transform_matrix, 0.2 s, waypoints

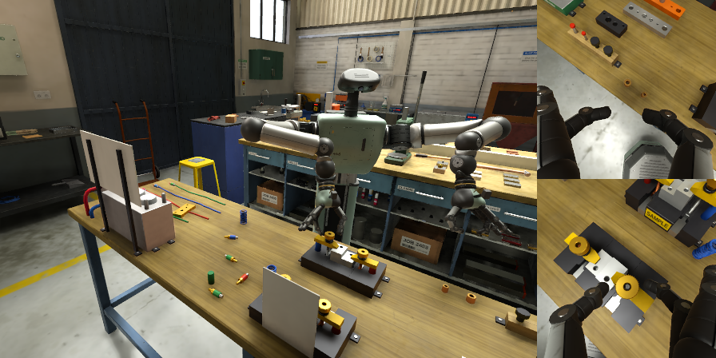R 548 -105 138, 54 11 -83, 24 -97 3, 50, tips 0 -34 145, 23 102 130, 0 33 147, -23 102 129. L 587 334 189, 57 2 -82, 4 -100 0, 39, tips 0 30 129, 23 -101 131, 0 -28 131, -23 -103 129. Base. Camera 1435 -231 655, -93 -11 -35, -12 99 2
right matrix: 0.805 0.242 0.542 0.548 0.216 -0.970 0.112 -0.105 0.553 0.027 -0.833 0.138; gripper: 0.050; thumb: 0.000 -0.034 0.145; index: 0.023 0.102 0.130; middle: 0.000 0.033 0.147; ring: -0.023 0.102 0.129
left matrix: 0.823 0.040 0.566 0.587 0.032 -0.999 0.024 0.334 0.567 -0.001 -0.824 0.189; gripper: 0.039; thumb: 0.000 0.030 0.129; index: 0.023 -0.101 0.131; middle: 0.000 -0.028 0.131; ring: -0.023 -0.103 0.129
base: 0.000 0.000 0.000

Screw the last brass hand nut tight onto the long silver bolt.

right matrix: 0.918 0.248 0.310 0.550 0.240 -0.969 0.062 -0.103 0.315 0.017 -0.949 0.166; gripper: 0.051; thumb: 0.000 -0.036 0.145; middle: 0.000 0.034 0.147
left matrix: 0.825 0.046 0.563 0.587 0.039 -0.999 0.025 0.334 0.564 0.002 -0.826 0.189; gripper: 0.040; index: 0.023 -0.103 0.128; middle: 0.000 -0.027 0.131; ring: -0.023 -0.102 0.129
